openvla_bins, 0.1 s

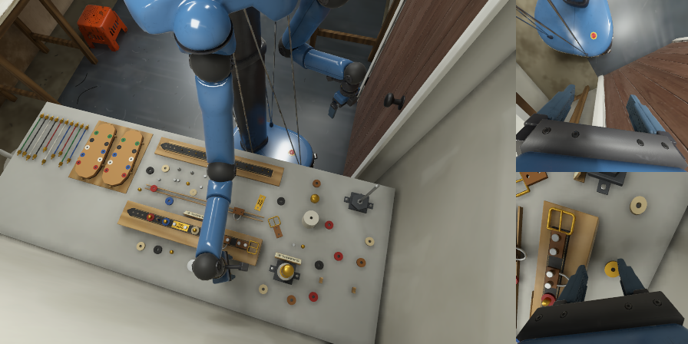R -102 341 1030, 20 32 93, 18 92 -35, 55. L 354 -273 1237, 4 35 94, 80 -57 18, 94. Base. Camera 1953, -4 -35 -94

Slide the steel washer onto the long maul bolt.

117 129 129 129 142 135 149 128 128 128 128 128 128 255 128 128 128
